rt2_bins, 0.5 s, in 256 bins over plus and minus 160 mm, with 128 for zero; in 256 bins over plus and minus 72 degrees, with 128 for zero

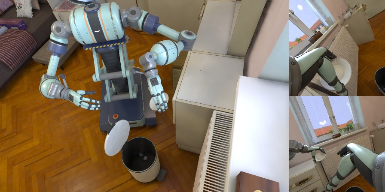R 529 -14 852, -18 85 -50, 88 37 30, 96, tips 15 -12 123, 21 106 124, 4 106 125, -13 107 122. L 587 297 815, 22 12 -97, -96 -16 -24, 96, tips 15 15 122, 21 -105 125, 4 -105 125, -12 -101 122. Camera 1115 298 1600, -59 -7 -80, 7 99 -14

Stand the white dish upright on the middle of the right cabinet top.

0 128 128 128 128 128 128 0 128 128 128 128 128 128 128 128 128 128 128 128 104 178 127 116 129 162 17 128 128 128 128 128 128 128 128 128 128 128 128
